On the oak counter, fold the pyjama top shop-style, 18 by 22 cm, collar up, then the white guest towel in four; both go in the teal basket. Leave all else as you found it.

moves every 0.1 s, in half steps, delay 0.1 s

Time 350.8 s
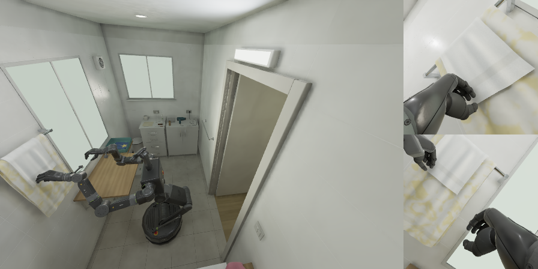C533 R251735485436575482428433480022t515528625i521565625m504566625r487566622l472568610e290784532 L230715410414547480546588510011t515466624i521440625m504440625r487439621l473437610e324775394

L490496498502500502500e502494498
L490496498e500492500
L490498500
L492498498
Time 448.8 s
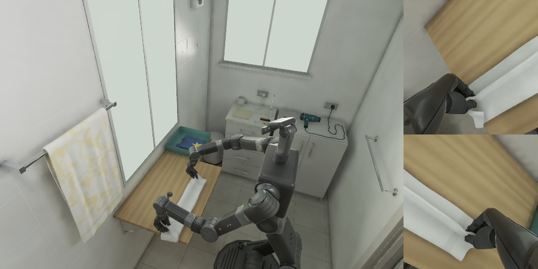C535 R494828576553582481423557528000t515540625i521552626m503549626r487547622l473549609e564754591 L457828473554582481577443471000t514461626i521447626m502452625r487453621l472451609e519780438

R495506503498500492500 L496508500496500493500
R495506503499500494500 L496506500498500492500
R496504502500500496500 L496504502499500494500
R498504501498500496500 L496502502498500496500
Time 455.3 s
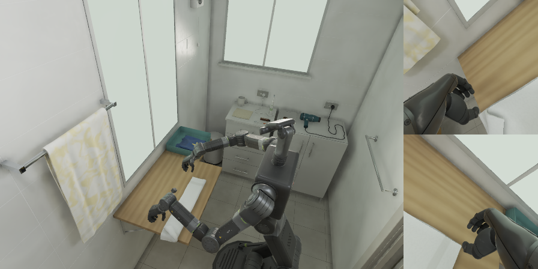C535 R481815581514599495407514534032t515524624i521570625m504570625r487570622l472572609e573750596 L443815477513599496593486466031t515476624i521429625m504430625r487430621l472427609e521788428

R488498477500492500500 L515498468500492500500 B504506481
R486498473500492500500 L516498465500492500500 B504506480
R485498474500492500500 L517498462500492500500 B504507479
R484498472500492500500 L517498462499490498500 B504507479
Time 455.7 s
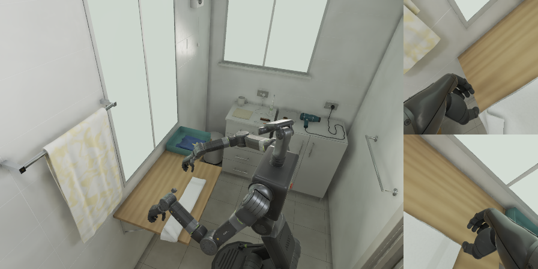C535 R482815581514599496407514534032t515524624i521570625m504570625r487570622l472572609e574750594 L443815477513599496593486466031t515476624i521429625m504430625r487430621l472427609e518789426

R485496471500490500500 L518498461500490500500 B504507478
R485498470500490500500 L519498459500490500500 B504507477
R485498471501490502500 L520498460500492500500 B505507477
R485498471501490502500 L519496459500490500500 B505508476
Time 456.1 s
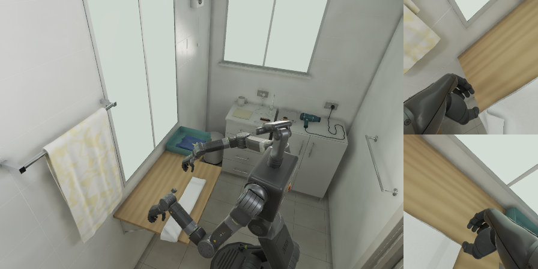C535 R482815581514599495407515534032t515524624i521570625m504570625r487570622l472572609e575751590 L444815477513599496593486466031t515476624i521429625m504430625r487430621l472427609e516791423

R483498471500490500500 L519498459500490500500 B505508475
R482498469500490500500 L518498457499490498500 B505507475
R482496469500490500500 L520498456499490498500 B505507476
R484498472500490500500 L521498458500490500500 B504508476
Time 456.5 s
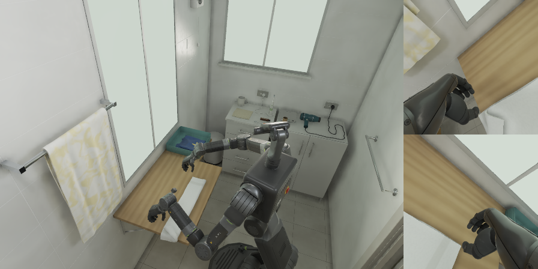C535 R482815581514599496407514534032t515524624i521570625m504570625r487570622l472572609e575751587 L443815478513599496593486466031t515476624i521429625m504430625r487430621l472427609e512793421

R485498470498490501500 L519498459498490501500 B504508476
R484498468500490500500 L519498459498490501500 B505508476
R483498471500490500500e480494488 L519498459500490500500 B505507476
R484498472500490500500 L519498459500490500500 B504507476
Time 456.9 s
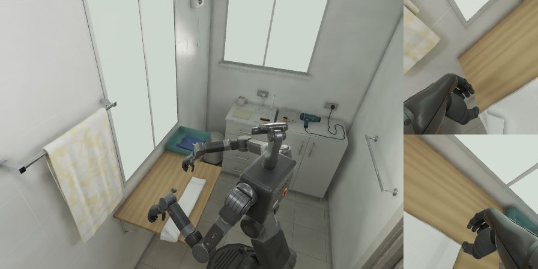C535 R482815581514599495407515534032t515524624i521570625m504570625r487570622l472572609e576752583 L443815478513599495593486466031t515476624i521429625m504430625r487430621l472427609e509794419

R485496474501492502500 L518498461500492500500 B504507477
R486498473501492502500 L521498462500492500500e518500469 B504507478
R486498473500492500500 L519498463500492500500 B504507479
R486498473500492500500 L516496465500492500500 B504507479
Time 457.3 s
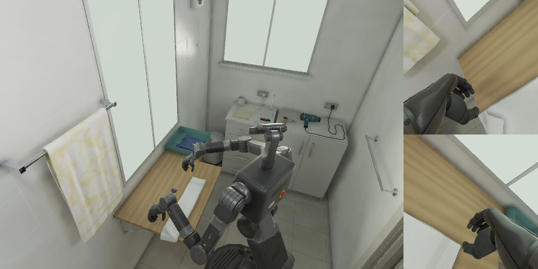C535 R482815582513599496407514535032t515524624i521570625m504570625r487570622l472572609e576751580 L444815478513599496593486466031t515476624i521429625m504430625r487430621l472427609e507795416

R487496475500492500500 L514496466500492500500 B504506480
R488498477498492501500 L515498468499492498500 B504506482
R490498480498492501500 L517498471497492499500 B504505483
R491498482500494500500 L516498474500494500500 B503505484
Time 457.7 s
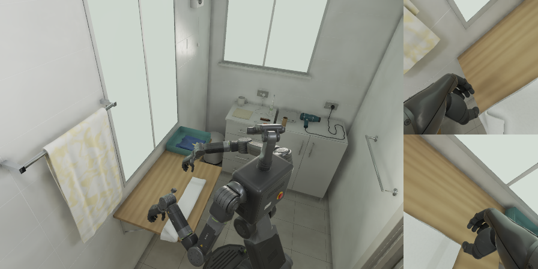C535 R482815581514599495407514534032t515524624i521570625m504570625r487570622l472572609e576751577 L443815478513599496593486466031t515476624i521429625m504430625r487430621l472427609e504795415

R491498482500494500500 L514498475500494500500 B502505485
R492496484501494502500 L512496476500494500500 B502504486
R492496484501494502500 L511498477500494500500 B503504487
R494498488 L511498483500496500500 B502503489
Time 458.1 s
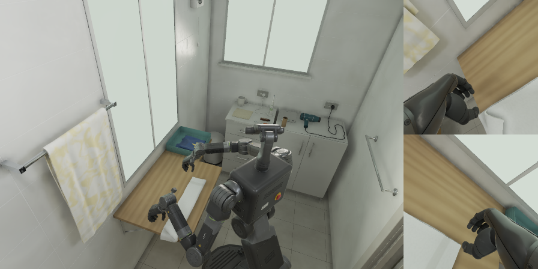C535 R482815582514599495407514535032t515524624i521570625m504570625r487570622l472572609e576752576 L443815478513599495593486466031t515476624i521429625m504430625r487430621l472427609e503795414

R495500489500496500500 L508498485500496500500 B502503491
R497498490 L507496487 B501502493
R498496492500498500500 L508498489500498500500 B501502494
R499496494500498500500 L507498492 B501502495
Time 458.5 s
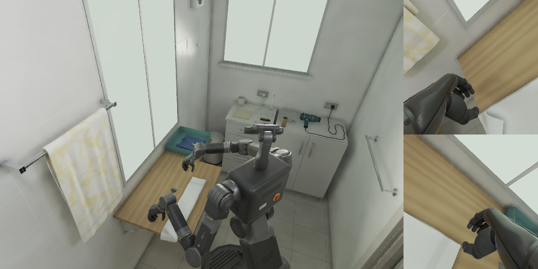C535 R482815582513599495407514535032t515524624i521570625m504570625r487570622l472572609e576752574 L443815478514599496593486466031t515476624i521429625m504430625r487430621l472427609e502795414

hold
L501498497
hold
hold
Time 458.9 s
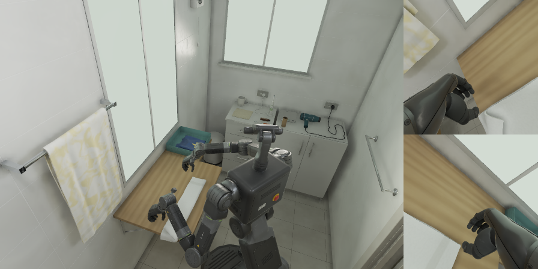C535 R482815582514599495407514534032t515524624i521570625m504570625r487570622l472572609e576752574 L443815478514599496593486465031t515476624i521429625m504430625r487430621l472427609e502795413

hold
R503500489501502502500 L507498501500508500500t500503500i500498500m500498500r500498500l500498500
R506502477 L512498501499516498500t500504500i500497500m500497500r500496500l500497500
R509504469501504502500 L516498501499522498500l500497500
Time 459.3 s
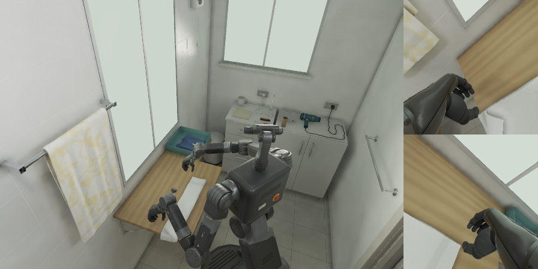C535 R482815581513599496407514535032t515524624i521570625m504570625r487570622l472572609e576752574 L444815478514599495592486463032t515477624i521429625m504429625r487429621l472427609e502795413

R509504469501504502500 L518498500499524498500t501503500i500498500m500497500r500497500l500497500
R510506466500504504500 L519498502499526498500i500498500
R509506464500504504500 L519498502499526498500t500503500i500497500m500497500r500498500l500497500
R510506461502506504500 L521500503496530497500r500498500
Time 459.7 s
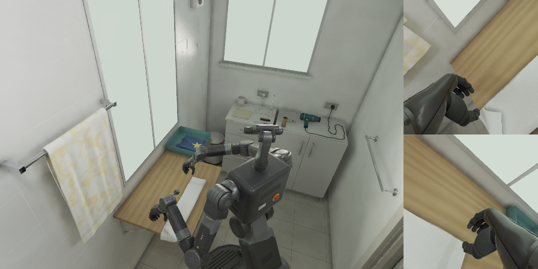C535 R483816575511599496408512538032t515524624i521570625m504570625r487570622l472572609e578754574 L447815478514599492584484449040t515480624i521426625m504425625r487425621l472423609e501793409

R510506461501506502500 L523500502496532497500t500503500i500498500m500497500r500497500l500497500
R510508461499506503500 L523502502498534496500
R507510461500504504500 L523502502498534496500t500503500i500498500m500498500r500497500l500498500
R507510461502504504500 L523502502496536497500
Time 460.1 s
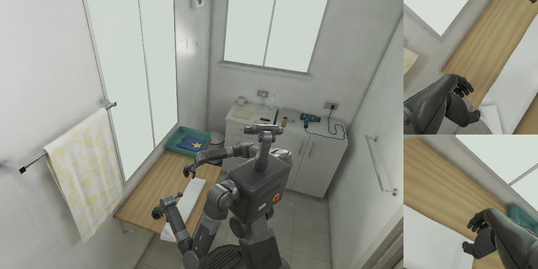C535 R484818566509600496409510541032t515524624i521570625m504570625r487570622l472572609e580757573 L451816478513598487570481431046t515483624i521423625m504422625r487422621l472420609e499790405

R507512461502506504500 L523502502496536497500t500503500i499497500m500498500r500498500l500498500
R506510463502506504500e498510492 L523504502496536497500m500498500l500498500
R506512463502504504500 L524504499496538497500t500502500i500497500m500498500r500498500l500498500
R505512466502504504500 L522504500495538498500t500502500m500498500r500498500l500498500
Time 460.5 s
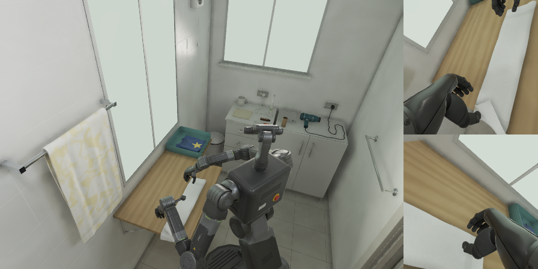C535 R485821558506600497411507545032t515524624i521570625m504570625r487570622l472572609e580761571 L455817478511598481550478416051t515486624i521420625m504420625r487420621l472418609e496787401

R505514466501504502500 L522504500495538498500i500498500m500498500r500498500l500498500
R502512470501504502500 L523506502495538498500
R502512472501504502500 L522510500497536499500
R502512474502504504500 L521512501496536500500
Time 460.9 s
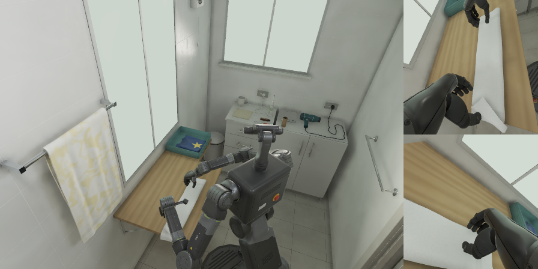C535 R486823551504600498412504548032t515524624i521570625m504570625r487570622l472572609e579764569 L460818478506597475524474407055t515488624i521418625m504418625r487418621l472415609e492783399

R502514474500504504500 L520512499495536498500
R502514477501504502500 L520512499495534498500
R502512481501504502500 L520514499496532500500
R503512483 L518514500496530500500e492498502
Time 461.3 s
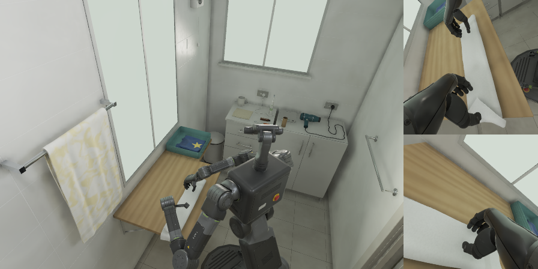C535 R485826546502600499414502550032t515524624i521570625m504570625r487570622l472572609e579767566 L463821477500596471499471404055t515488624i521418625m504418625r487418621l472415609e488780398

R503512483501502502500 L516514501496528500500
R501512484501502502500 L515514499496526500500
R500510487501502502500 L513512498496524502500
R499510489501502502500 L513512498496522502500
